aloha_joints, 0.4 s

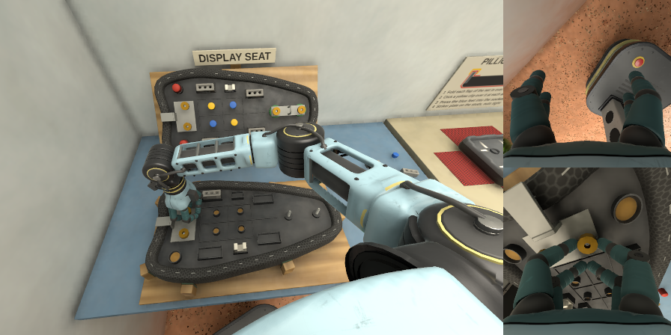R joints 72 12 -90 76 -105 87 -70, 467 -17 887, -6 -6 -100, 71 -71 0, 24, tips 18 -20 130, 19 21 131, -19 7 127, -19 -8 127. L joints -21 28 -41 51 -163 18 -30, 64 319 485, 0 0 -100, 48 -88 0, 112, tips 19 66 131, 19 -66 131, -19 -66 131, -19 66 131. Torso joints 756. Base. Head -29 50. Camera 120 -36 1452, 56 -31 -77, -48 -88 0
[-0.366, 0.485, -0.720, 0.894, -2.841, 0.315, -0.520, 1.00, 0.019, 0.066, 0.131, 0.019, -0.066, 0.131, -0.019, -0.066, 0.131, -0.019, 0.066, 0.131, 1.250, 0.212, -1.573, 1.334, -1.832, 1.510, -1.219, 0.22, 0.018, -0.020, 0.130, 0.019, 0.021, 0.131, -0.019, 0.007, 0.127, -0.019, -0.008, 0.127, 0.756, 0.000, 0.000, 0.000, -0.501, 0.872]

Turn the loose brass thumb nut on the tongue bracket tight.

[-0.366, 0.485, -0.720, 0.894, -2.840, 0.315, -0.520, 1.00, 0.019, 0.066, 0.131, 0.019, -0.066, 0.131, -0.019, -0.066, 0.131, -0.019, 0.066, 0.131, 1.317, 0.208, -1.664, 1.338, -1.832, 1.446, -2.182, 0.30, 0.018, -0.024, 0.131, 0.019, 0.026, 0.131, -0.019, 0.022, 0.130, -0.019, -0.023, 0.130, 0.756, 0.000, 0.000, 0.000, -0.501, 0.872]
